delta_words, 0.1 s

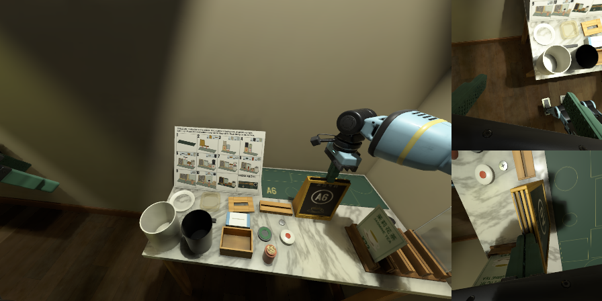R 365 421 381, -1 99 -12, 12 12 99, 0. L -388 239 224, 19 91 37, 89 0 -45, 110. Base. Camera 632, 0 62 79, 100 0 0

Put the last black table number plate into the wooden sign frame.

R right 0 tipaway 0 open 11 B500500500
